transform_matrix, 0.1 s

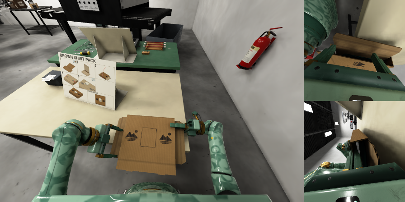R 406 -106 862, 9 100 0, 23 -2 -97, 2. L 331 172 833, 13 -54 -83, 97 -9 21, 109. Base. Head 0 49. Camera 154 0 1345, 66 0 -75, 0 -100 0
right matrix: 0.970 0.228 0.085 0.406 -0.082 -0.024 0.996 -0.106 0.229 -0.973 -0.005 0.862; gripper: 0.002
left matrix: 0.184 0.974 0.129 0.331 0.836 -0.086 -0.542 0.172 -0.517 0.208 -0.831 0.833; gripper: 0.109
base: 0.000 0.000 0.000
head: -0.001 0.852

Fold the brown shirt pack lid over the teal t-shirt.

right matrix: 0.974 0.212 0.085 0.406 -0.082 -0.025 0.996 -0.106 0.213 -0.977 -0.007 0.862; gripper: 0.000
left matrix: 0.194 0.972 0.129 0.328 0.834 -0.094 -0.544 0.172 -0.517 0.214 -0.829 0.843
